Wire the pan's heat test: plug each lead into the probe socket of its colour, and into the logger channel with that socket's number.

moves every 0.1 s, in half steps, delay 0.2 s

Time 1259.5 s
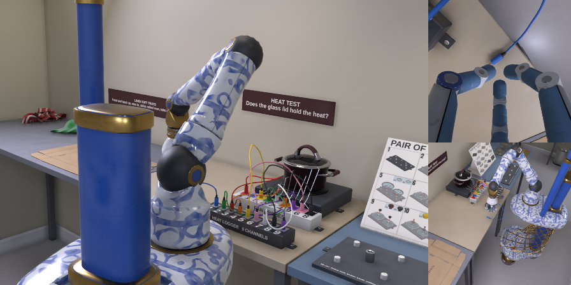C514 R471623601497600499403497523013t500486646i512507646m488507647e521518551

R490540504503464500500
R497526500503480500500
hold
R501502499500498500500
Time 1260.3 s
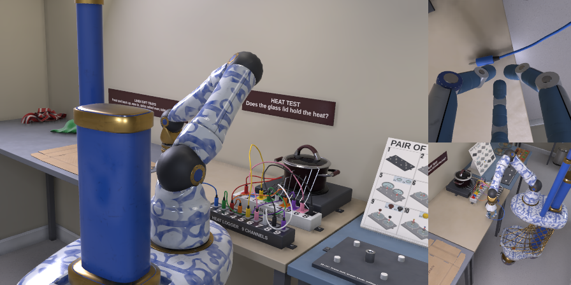C514 R469633603497600500400496492013t500486646i512507646m488507647e522526558

Rt500479501
Rt500477500
hold
hold
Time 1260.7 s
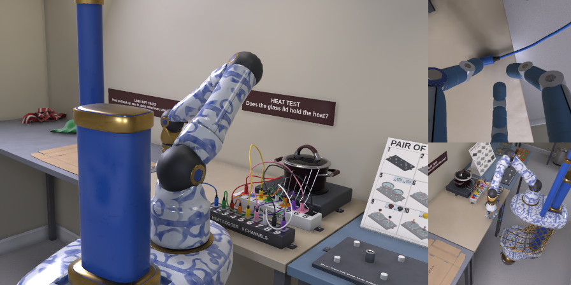C514 R469633603497600500400496492033t500463647i516509646m484509647e522526558

hold
hold
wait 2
R500496500500492500500
R501494499500480500500
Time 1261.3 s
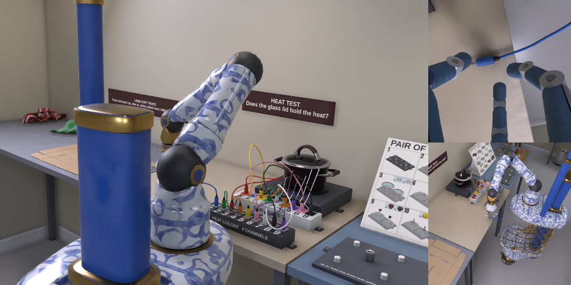C514 R469633603497600500400496492040t500453647i516510646m484509647e522526558

R502494496500460500500e517514500
R502496493500440500500
R503500492500428500500
R503502494500426500500
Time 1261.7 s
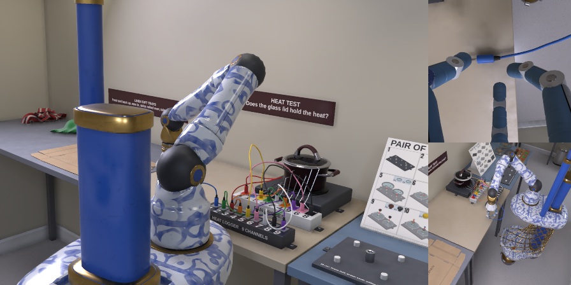C514 R469632602497600499406497465040t500453647i516510646m484509647e525528558

R502504496500442500500
R501506499500462500500
R500504497500482500500
hold
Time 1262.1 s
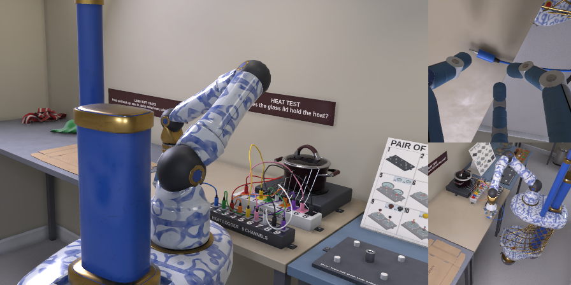C514 R469633601498600498429497429040t500453647i516509646m484509647e528532559

hold
hold
R500512500500500500500
R500526500500498500500e505520511
R500534500e505524514
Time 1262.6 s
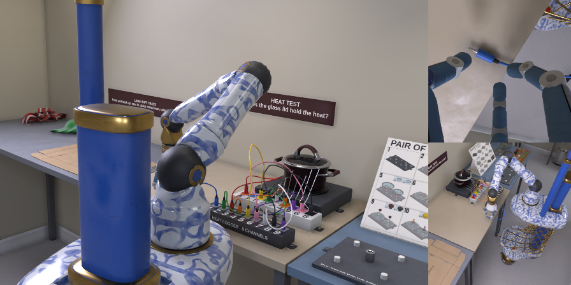C514 R469633601498600498431497428040t500453647i516509646m484509647e528532559

R503534500e502520514
R501524499e501512510
R499516499e500506506
R500508500e499502501
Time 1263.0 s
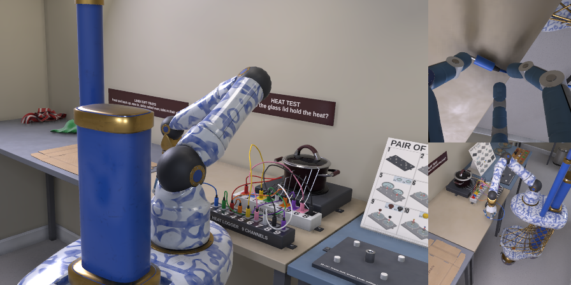C514 R470640601498600497432497427040t500453647i516509646m484509647e529536562

hold
hold
hold
Ri491495500m509495500
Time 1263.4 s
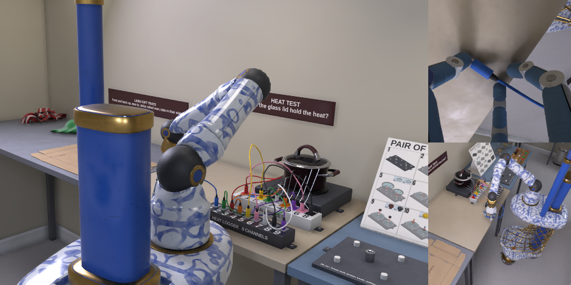C514 R470641601498600498431497427040t500453647i516509646m484509647e529537562

hold
hold
hold
Ri498499500
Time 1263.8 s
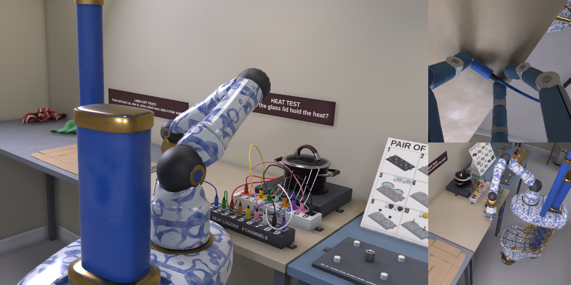C514 R470641601498600498431497427033t500453647i511507647m489507647e529537562

hold
hold
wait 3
R499498499513498488500
R499494496529498472500
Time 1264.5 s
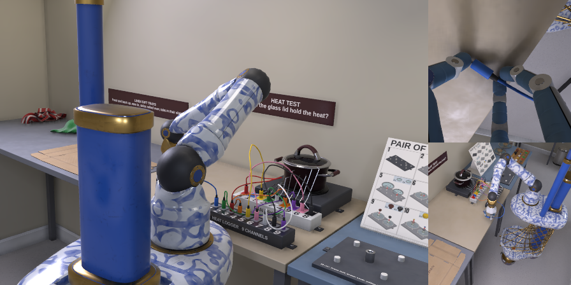C514 R470641601498600498431497427027t500453647i508504647m492504647e529537562

R496492493541500461500
R496490493546500456500e388450513
R496490496551500452500e383478528
R496492496551500452500e382506538
